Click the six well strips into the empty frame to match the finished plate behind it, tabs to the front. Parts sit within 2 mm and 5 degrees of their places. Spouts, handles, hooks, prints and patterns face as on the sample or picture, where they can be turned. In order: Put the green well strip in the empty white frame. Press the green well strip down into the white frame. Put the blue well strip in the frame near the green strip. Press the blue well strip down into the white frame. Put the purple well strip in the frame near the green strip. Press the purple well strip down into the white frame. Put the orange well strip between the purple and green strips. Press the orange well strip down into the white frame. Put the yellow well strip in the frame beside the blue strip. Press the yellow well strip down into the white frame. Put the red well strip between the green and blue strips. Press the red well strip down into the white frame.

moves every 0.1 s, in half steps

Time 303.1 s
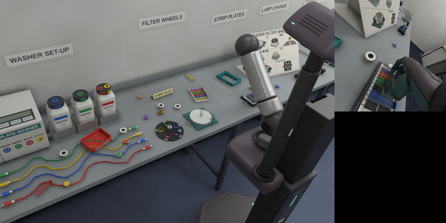C540 R655747590501600501585498552007t518531606i518563608m506543573r490541563l478539557e593635522

Rt500505500i500494499m500501502r500499504
hold
Ri500495500
Ri501495500
Rt500501500i501495500
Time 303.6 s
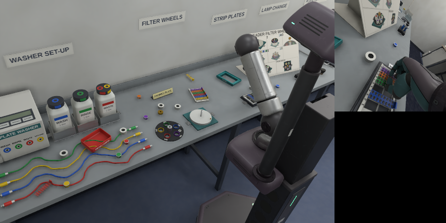C540 R655747590501600501585498552000t518536606i519557608m506544574r490540566l479539560e593635522

Rt500497500i501495500
Rt500499499i500499499
Rt500503498i500497498m500500498r500500498l500501499
Rt500504500i500498500m500499500r501500500l500501500
Rt500504501r500500501
